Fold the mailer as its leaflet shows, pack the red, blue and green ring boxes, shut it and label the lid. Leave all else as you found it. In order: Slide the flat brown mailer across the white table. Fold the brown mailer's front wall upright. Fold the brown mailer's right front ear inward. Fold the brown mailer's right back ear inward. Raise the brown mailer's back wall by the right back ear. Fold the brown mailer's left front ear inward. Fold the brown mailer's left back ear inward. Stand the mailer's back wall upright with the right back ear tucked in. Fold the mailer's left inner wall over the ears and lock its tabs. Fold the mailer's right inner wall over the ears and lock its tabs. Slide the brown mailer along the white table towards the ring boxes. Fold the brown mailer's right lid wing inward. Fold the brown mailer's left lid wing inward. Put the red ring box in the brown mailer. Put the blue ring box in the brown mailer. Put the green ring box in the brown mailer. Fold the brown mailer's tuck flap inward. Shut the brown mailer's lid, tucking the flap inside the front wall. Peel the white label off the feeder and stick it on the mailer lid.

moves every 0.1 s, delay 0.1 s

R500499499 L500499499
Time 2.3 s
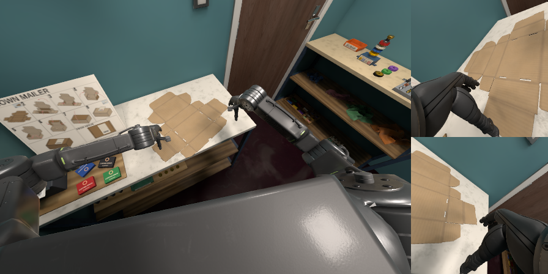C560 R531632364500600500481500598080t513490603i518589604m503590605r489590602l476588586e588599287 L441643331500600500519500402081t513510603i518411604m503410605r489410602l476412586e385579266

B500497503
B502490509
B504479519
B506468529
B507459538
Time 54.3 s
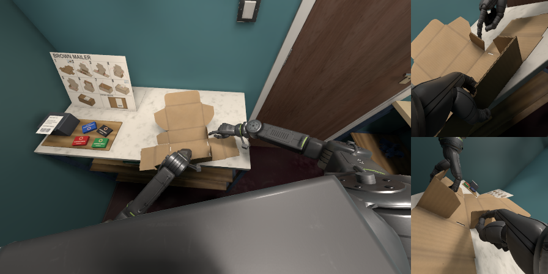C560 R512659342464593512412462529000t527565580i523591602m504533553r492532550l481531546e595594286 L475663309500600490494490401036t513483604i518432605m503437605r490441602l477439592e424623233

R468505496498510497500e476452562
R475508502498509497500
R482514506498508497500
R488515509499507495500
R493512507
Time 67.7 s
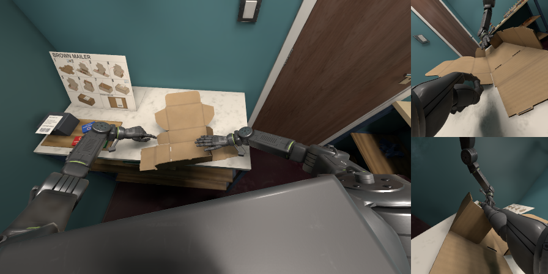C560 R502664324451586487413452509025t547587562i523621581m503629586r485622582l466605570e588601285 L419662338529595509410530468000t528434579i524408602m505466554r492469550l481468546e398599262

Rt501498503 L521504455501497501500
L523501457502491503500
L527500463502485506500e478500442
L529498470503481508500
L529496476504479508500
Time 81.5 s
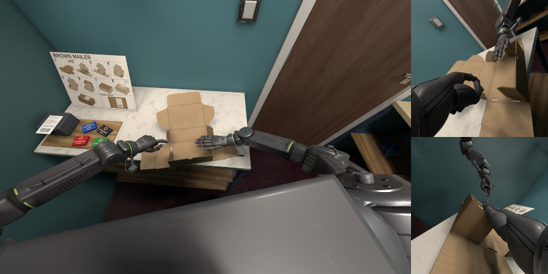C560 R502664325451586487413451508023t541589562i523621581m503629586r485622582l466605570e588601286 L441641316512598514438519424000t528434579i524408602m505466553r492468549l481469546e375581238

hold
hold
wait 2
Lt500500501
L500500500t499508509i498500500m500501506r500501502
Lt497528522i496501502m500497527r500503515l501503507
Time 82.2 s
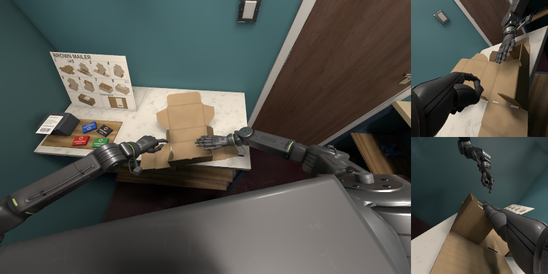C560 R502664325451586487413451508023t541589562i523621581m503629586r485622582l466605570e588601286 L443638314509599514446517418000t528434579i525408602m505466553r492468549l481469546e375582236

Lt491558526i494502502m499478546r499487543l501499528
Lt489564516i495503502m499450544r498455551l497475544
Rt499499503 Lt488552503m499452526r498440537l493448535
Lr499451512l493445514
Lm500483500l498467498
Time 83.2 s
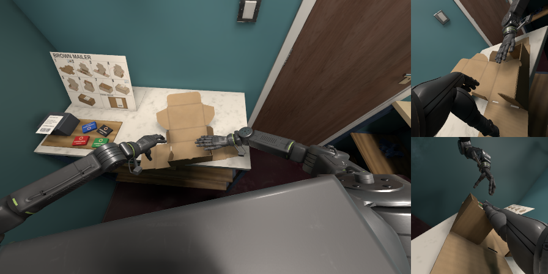C560 R502664325451586487413451508023t542589562i523621581m503629586r485622582l466605570e588601286 L443638314510599514445517418081t513510603i518411604m503411605r490410602l476414587e375582237

Rt500499502 L545503494494483503500t500484501i500512501m500511500r500512500
Rt499499502 L555502493492477504500t500487500i500512500m500511500r500512500l501506503
L557505493491475504500t500494500i500511500m500512500r500512500l501509502
L554510494490475504500t500495500i500501500m500501500r500505500l500504501
L548521495488477504500t501482498i500507500m500504499r500504500l500504500
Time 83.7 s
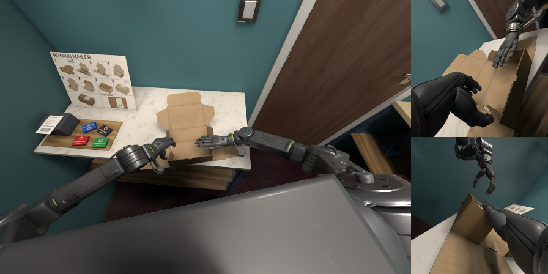C560 R502664325451586487413451508023t543589562i523621581m503629586r485622582l466605570e588601286 L458639312504600508463508407052t513491604i518427605m503426606r490427602l477425592e387598242

L540535496486480504500t500498500i500503500m500504500r500503500l500502500e550530528
L529546497487484503500t501491499i500506500m500505500e532512532
L517553498490490503500t500508501i500501500m500504500e518503524
L508552500494495502500l500501500
L502544500m500501500
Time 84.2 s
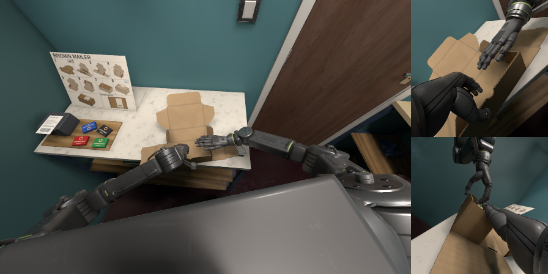C560 R501664325451586487413451508023t543589562i523621581m503629586r485622582l466605570e587601286 L473652310499600491489491401037t513482604i518433606m504432605r490432602l477430592e404609253

L500532499498500500500
L499519499
hold
hold
Rt500498503
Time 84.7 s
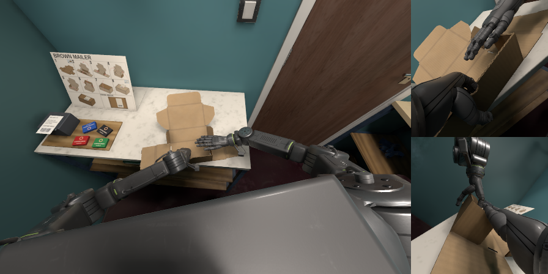C560 R502664325451586487413451508023t542589562i523621581m503629586r485622582l466605570e587601286 L474663311499599489490489401042t513489605i517434605m503434605r490433602l477431592e406611254

hold
Li501497501m500498501
R499500499
R499487499 Li501496501m500497501
R504476503502501499500t500499502
R513468511503502499500 Li501495501
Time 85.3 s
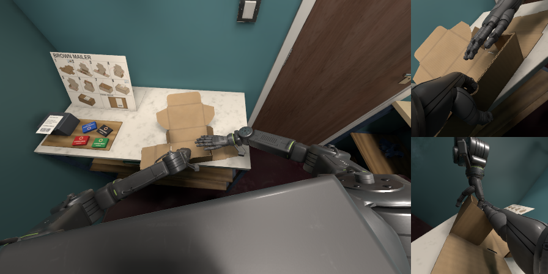C560 R501663325451586487413452508024t541587564i523621581m503629586r485622582l466605570e588601286 L474663311499600490490490401042t513489605i517435605m503434605r490433602l477431592e406611253

R526468520504504497500t503501499 Lm500496501
R539474529505507496500t504500498 Li501494501
R547480536506509495500t504500498e523476499 Lm500496501
R552485539506509495500t503500499e521477498 Lt499500499i501494501m500495501
R554486541507509495500e518479499 Li501493502m500495502
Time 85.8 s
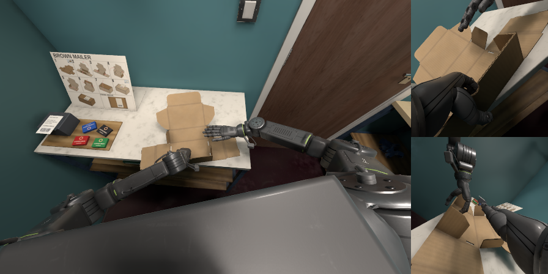C560 R514652334454589496411455512024t545587563i523621581m503629586r485622582l466605570e597592286 L474663311499600490490490401042t513489605i517434605m503434605r490433602l477431592e406611253

R554487541507509495500
R546489536506508495500 Lt500499500
R531492524504506497500t501500500
Li502492501
Li502492500
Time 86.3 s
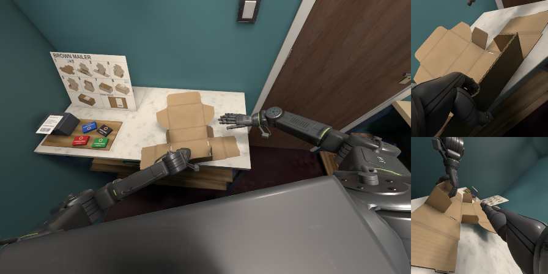C560 R532648348460591508411459518025t547587562i523621581m503629586r485622582l466605570e602586286 L473662311499600490490490401042t512488604i517435606m503433606r490433602l477431592e406611253

Rt498501500 Li502491500
Rt497501500 Lt500500501
Li502491500m499496501
Rt499500500
Rt501499500 Li502491500
Rt502498502i500497503m500495505r500499501 Li502490500
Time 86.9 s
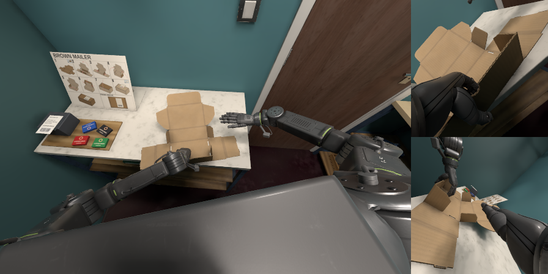C560 R532647349460591508411459519024t545588562i523621581m503629586r485622582l466605570e603585285 L473663310499600490490490401043t512489605i517434605m504433605r490433602l477431592e406611253

Rt501493508i501489511m500464520r501485512l500496505
Rt495487513i502483515m501420509r503439517l505465518
Rt487483514i502480515m501412470r506413488l512433504
Rt482486509m501441452r505428458l514433474 Lt501500499
Rt486490506i500490505r504466454l505460460
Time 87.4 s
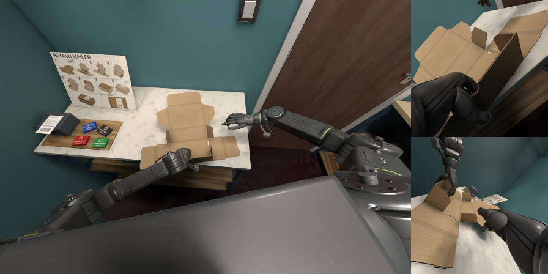C560 R532647349460591508411459519000t541576575i524605596m504553597r488564599l476571588e603585285 L473663310499600490490490401043t512488605i517434605m503432605r490433602l477431592e406611253

Rt493495501i500493503l504490471 Li503490500
Rm500500494l503501490
R499502501t500498500m500501495r500501495l502501496 Li503490500
R494517507500499500500l501500497 Li502491501
R487534513500498499500t500499500 Li501493501
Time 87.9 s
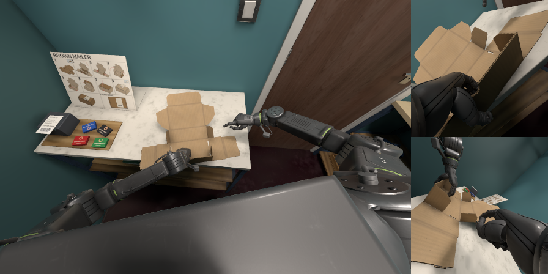C560 R532647349460591508411459519000t528566579i525593601m505533555r492531553l481531548e603585285 L474663310499600490490490401045t513489604i519430605m503433605r490433602l477431592e406611253

R477540511500497499500l500500499 Li501496501
R469535503 Lt500496500i499501500m501500500r500504500l500504500
R464517490500500499500e486510505 Lt500492500i499505500m501502500
R461502479500503497500 Li499506500
R458492475499508495500 Lt500493500i499506501m500502500r500502500l500502500
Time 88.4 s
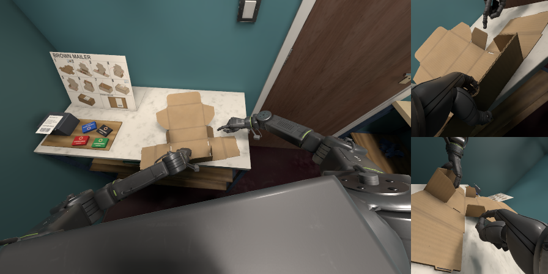C560 R524659351460592507410460516000t528566579i525593602m505534553r492531550l482531546e593594289 L474663310500600491490491401043t513486604i519428605m503434605r490435602l477434592e406611253

R456491477498514493500 Lt500495500i499507501m500503500r500503500l500502500
R460495483498516493500 Lt500496499i499507500l500503500
R464500489498514495500e491468536 Lm500503500r500503500
R469503492498511497500 Lt500498500l500502500
R474505494498510497500e464445560 Lt500501500i499506501m500501500
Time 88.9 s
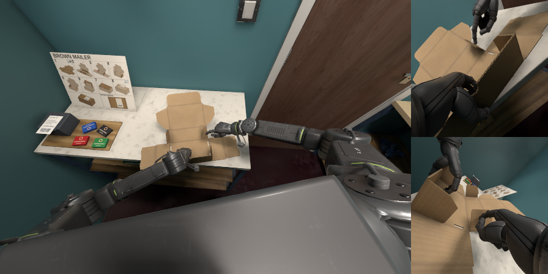C560 R509658343470595511410468531000t528566579i524592602m505534553r492531550l482532546e593587294 L474663311500600491490491401035t513481604i518428605m503437605r490439602l477437592e406611253

R480512501498510495500e453450557 Lm500499500
R485520509499510494500e450466545 Lt500501500i499505501
R498511508500504496500i499500500e475487520 Ll500501500
R510491499501497500500e515499492
R517479491501492503500e543519465
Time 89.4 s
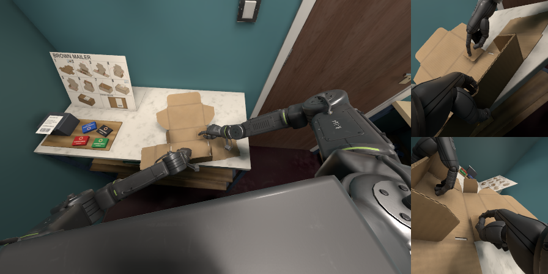C560 R500663343475596512414473543000t528566579i525593602m505534553r492531550l482532546e579573312 L474663310500600491490491401037t513482604i518429605m503437605r490440602l477438592e406611253

R523477491501490503500e551535448
R525482494500490502500i500499501e543539446 Lt500501500
R526485498501490502500e531531454
R525486498500489502500i501500500e522520465
R523484497499486503500e515511476
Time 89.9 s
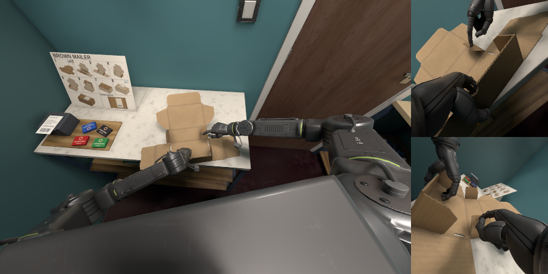C560 R507655341471595509410470533000t528566579i524592602m505534553r492531550l482532546e594582298 L474663311500600491490491401038t513483604i518428605m503437605r490440602l477439592e406611253

R520480497499482504500
R510474499498479505500
R497471502498477506500
R482474505497477506500
R474479505497478506500
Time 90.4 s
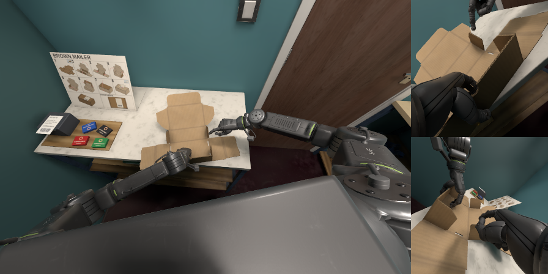C560 R513647340465594500407465511000t528566579i524592602m505534553r492531550l482532546e597585292 L474663311500600491490491401038t513483604i518429605m503437605r490440602l477439592e406611253

R477487503498484505500
hold
hold
hold
hold
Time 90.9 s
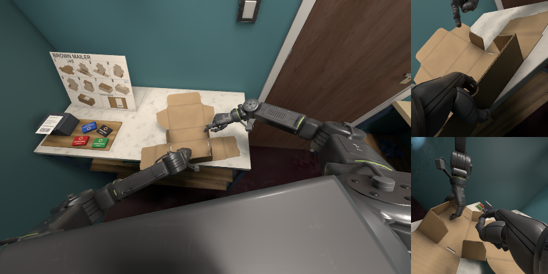C560 R507642341460591490409459493000t528566579i524592602m505534553r492531550l482532546e590587297 L474663310500600491490491401038t513483604i518429605m503437605r490440602l477439592e406611253

R499500500
hold
Rt504502500i500505498m500498505
Rt512508498i499511494m500503529r500498515l500499505
Rt517513492i498521486m499537552r498518545l498503525
Rt515517486i498522483m499588533r495565547l490533541
Rt509516483m499591505r493592516l485566526
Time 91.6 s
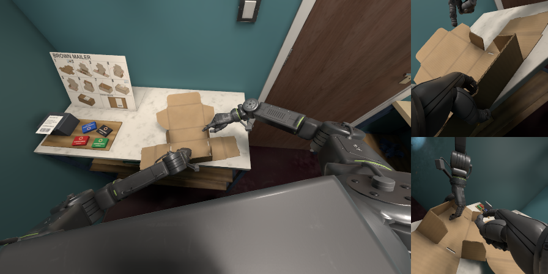C560 R507642341460591490409459493000t538572578i524603596m505536583r492529567l481529553e590587297 L474663310500600491490491401038t513483604i518429605m503437605r490440602l477439592e406611253

Rt501511487i500509491l487568502
Rt499505494i500504496
Rt499502498m500507493r500509491
R499500500499500500500t500500501r500503497l499505495
R497501500492501499500
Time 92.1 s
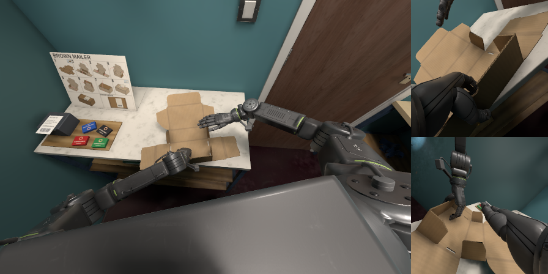C560 R507642341460591490409459493024t547587562i523621581m503627588r485620583l467601574e590587297 L474663310500600491490491401038t513483604i518429605m503437605r490440602l477439592e406611253

R495502500484503499500
R493503500478504499500
R492503500476505499500e483502512
R492502500475505499500r500500499
R492502501475505498500
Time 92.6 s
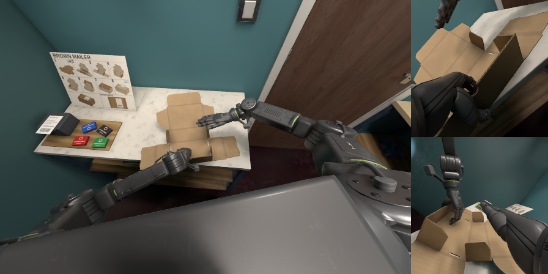C560 R505643341460588474408460505025t547587562i523621581m503629585r485622582l466603572e586588300 L474663310500600491490491401038t513483604i518429605m503437605r490440602l477439592e406611253

R492501501474505498500r500500499
R492501501474506498500r500500501
R492500501474506499500r500500501
R492499502475506499500
R491499502475505499500r500500499
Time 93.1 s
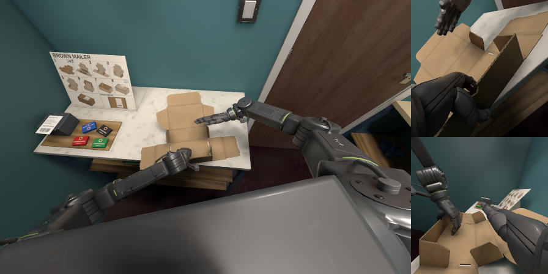C560 R502643340459575448409467525025t547587562i523621581m503629585r485622582l466603572e579590304 L474663310500600491490491401038t513483604i518429605m503437605r490440602l477439592e406611253

R491499503475505499500r500499500
R491501502474505499500
R492506500476505499500r500499500
R495516495482504499500r500499500
R498526489491502499500r500503496
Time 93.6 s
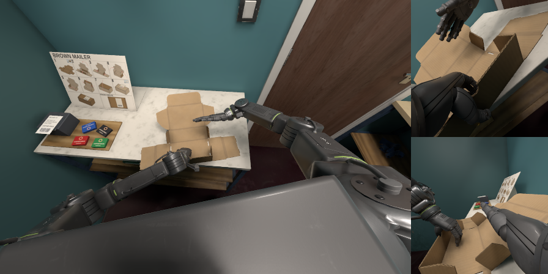C560 R499642341455553428411479540025t547587562i523621581m503629585r485619586l466603572e569592306 L474663310500600491490491401038t513483604i518429605m503437605r490440602l477439592e406611253

R500527482503501501500e501510491
R501523478514501502500e519508485
R501516477521501504500e530509478
R501511479525501504500l501498501
R501511480526501504500l500498501
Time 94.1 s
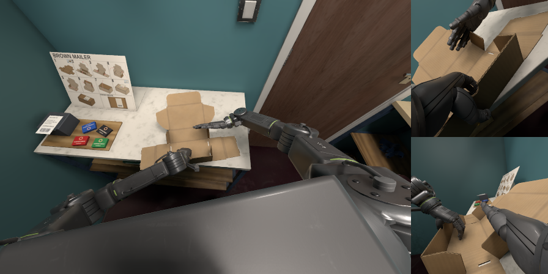C560 R499651335452555431412476542025t547587562i523621581m503629585r486619585l467604571e571597302 L474663310500600491490491401038t513483604i518429605m503437605r490440602l477439592e406611252

R501512481526501505500l499499501
R501513483525500505500r500499500l499499501
R500514484525500505500r500502497l499499501
R500516485525500505500l499499501
R500517486524500505500
